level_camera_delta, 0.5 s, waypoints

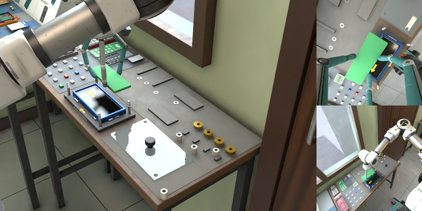R -157 693 1092, 1 100 0, -81 1 -59, 67, tips 0 -48 199, 31 18 199, -31 18 199. Base. Camera 782, 0 59 81, 100 -1 0

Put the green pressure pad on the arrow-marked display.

R467536458500501500485t500509499i498494499m503493499 B500500500
